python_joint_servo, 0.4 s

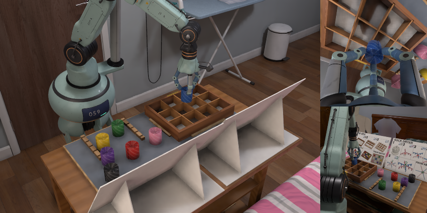R joints -34 20 96 -7 57 128, 402 269 145, -1 -2 -100, 0 -100 2, 43, tips 0 -29 146, 25 15 146, -26 14 146. Torso joints 221. Base. Camera 1299 -524 869, -67 48 -56, 59 80 -1
arm.servo_j([-0.592, 0.344, 1.672, -0.128, 1.000, 2.227])
arm.gripper.move(0.043)
arm.move_thumb(0.000, -0.029, 0.146)
arm.move_index(0.025, 0.015, 0.146)
arm.move_middle(-0.026, 0.014, 0.146)
torso.move(0.221)
base.move(0.000, 0.000, 0.000)

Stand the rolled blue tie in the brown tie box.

arm.servo_j([-0.641, 0.482, 1.591, -0.134, 0.942, 2.285])
arm.gripper.move(0.028)
arm.move_thumb(0.000, -0.022, 0.144)
arm.move_index(0.016, 0.012, 0.143)
arm.move_middle(-0.015, 0.008, 0.142)
